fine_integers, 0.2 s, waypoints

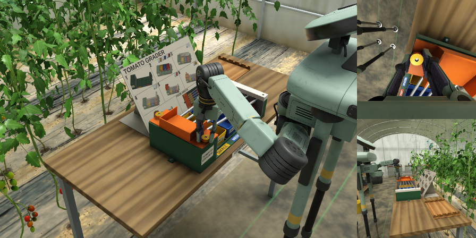R 455 191 142, 0 0 -100, 96 29 0, 28. Base. Camera -114 1033 957, 51 -62 -59, -77 -64 0
45516,19069,14213,-18716,-25209,-37,2777,0,0,0

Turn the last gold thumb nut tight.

45547,19033,14218,-24658,-19451,-38,2246,6,4,-1
